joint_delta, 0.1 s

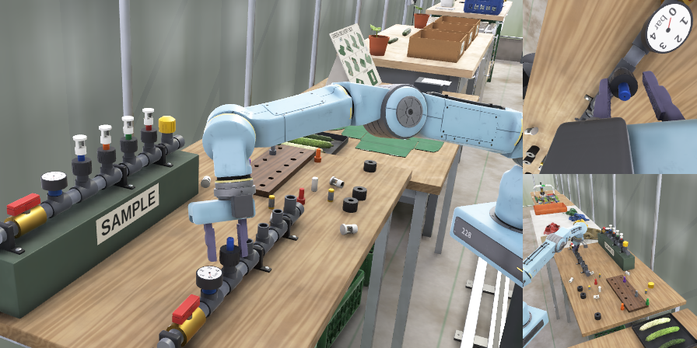R joints 3 71 16 30 -24 95 -117, 780 74 86, 0 34 -94, 100 0 0, 42. Torso joints 512. Base. Camera 1078 882 571, -35 -86 -37, -93 36 5

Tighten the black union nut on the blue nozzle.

R505466497576543402628485
